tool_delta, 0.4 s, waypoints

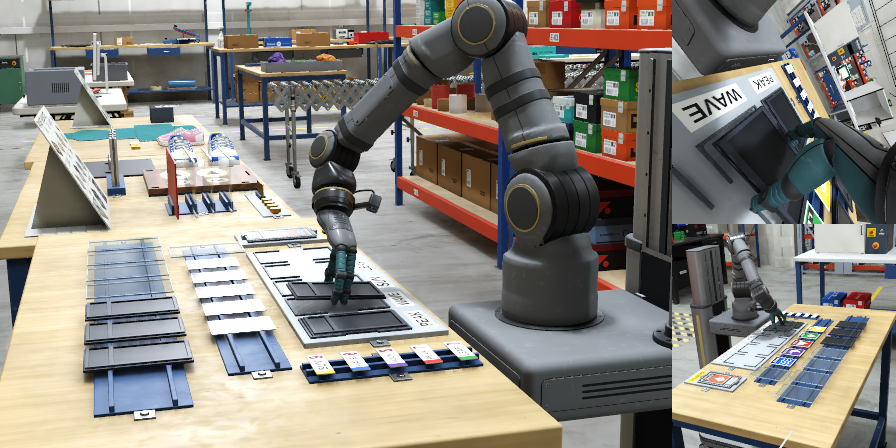R -12 399 1461, -22 98 -5, 22 0 -98, 79, tips 13 -6 104, 17 87 105, 3 86 105. Base. Camera 423, 0 20 98, 100 2 0

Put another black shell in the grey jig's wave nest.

R503500510501496499485t500506502i500498501m500498500 B500500500
